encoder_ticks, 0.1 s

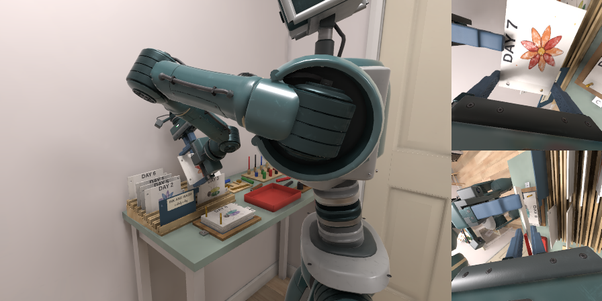R joints 105 44 -113 82 -48 98 -31, 427 -233 236, -52 24 -82, 74 -35 -57, 17. L joints 105 -11 -118 107 36 -70 27, 417 -161 192, 74 -35 -57, -51 25 -82, 104. Torso joints 480. Base. Camera 62 627 452, 27 -93 -23, -96 -28 -1
3241,2553,762,2976,1505,3164,1693,17,3244,1918,708,3268,2459,1249,2351,104,480,0,0,2048

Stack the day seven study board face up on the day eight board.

3239,2552,762,2976,1504,3163,1692,17,3195,1925,707,3285,2457,1233,2340,96,481,0,0,2048
